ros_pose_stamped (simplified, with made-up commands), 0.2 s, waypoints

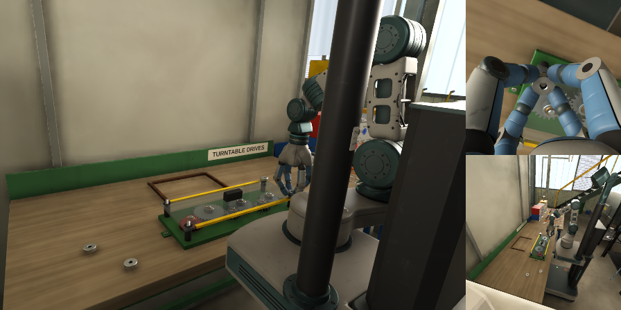R 281 -153 74, 0 0 -100, 40 92 0, 21, tips 0 -20 157, 20 0 157, 0 21 157, -20 0 157. Base. Camera -290 505 443, 77 -56 -30, -57 -82 6
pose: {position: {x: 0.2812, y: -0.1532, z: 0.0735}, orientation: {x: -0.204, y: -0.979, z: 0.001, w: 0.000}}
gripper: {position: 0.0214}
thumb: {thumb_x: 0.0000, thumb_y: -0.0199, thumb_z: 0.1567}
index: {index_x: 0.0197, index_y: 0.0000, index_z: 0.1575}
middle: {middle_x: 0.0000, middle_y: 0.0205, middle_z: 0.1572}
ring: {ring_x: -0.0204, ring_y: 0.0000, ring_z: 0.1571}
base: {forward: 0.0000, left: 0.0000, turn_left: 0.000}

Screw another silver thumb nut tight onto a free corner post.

pose: {position: {x: 0.2821, y: -0.1533, z: 0.0745}, orientation: {x: -0.442, y: -0.897, z: 0.001, w: 0.001}}
gripper: {position: 0.0070}
thumb: {thumb_x: 0.0000, thumb_y: -0.0058, thumb_z: 0.1500}
index: {index_x: -0.0029, index_y: 0.0000, index_z: 0.1447}
middle: {middle_x: 0.0000, middle_y: -0.0020, middle_z: 0.1452}
ring: {ring_x: 0.0014, ring_y: 0.0000, ring_z: 0.1453}
